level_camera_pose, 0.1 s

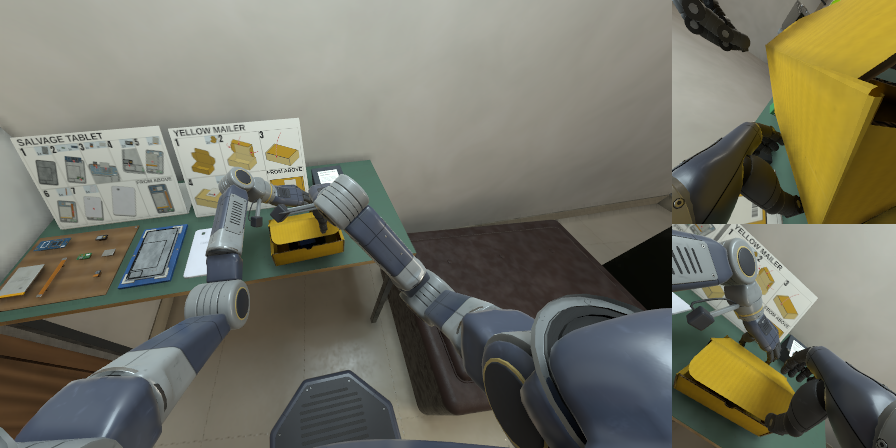R -42 437 396, -4 99 16, -25 -16 95, 62, tips 15 9 125, 21 84 125, 4 88 125, -13 87 122, -28 87 109. L -133 562 527, 5 95 31, -97 12 -21, 80, tips 15 1 124, 21 -94 125, 4 -94 126, -12 -95 122, -27 -95 107. Base. Camera 616, 0 76 65, 100 0 0
R489609349496599516475484595062t500500500i500500500m500500500r500500500l500500500 L467640382505595531403512479080t500500500i500500500m500500500r500500500l500500500 B500500500

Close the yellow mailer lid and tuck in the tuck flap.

R490609349496599516475484595057t500503500i500499500m500498500r500499500 Lt499500500l500499500
